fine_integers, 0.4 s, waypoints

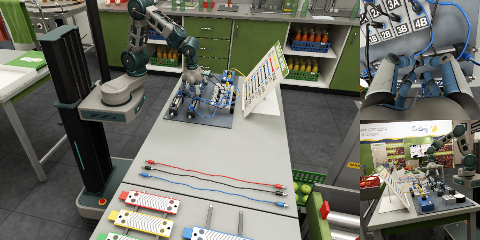R 451 90 936, 7 19 -98, -90 -42 -14, 36, tips 0 -28 157, 27 0 157, 0 27 158, -29 0 158. Base. Camera 572 -1043 1584, -14 80 -59, 99 17 -1
45145,8981,93570,-24881,15718,701,3577,0,-2824,15742,2724,0,15747,0,2653,15772,-2906,0,15790,0,0,0

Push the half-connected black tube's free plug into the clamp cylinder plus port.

43357,9340,96949,-27675,13492,434,3555,0,-2786,15696,2747,0,15754,0,2694,15771,-2801,0,15743,-3,0,0
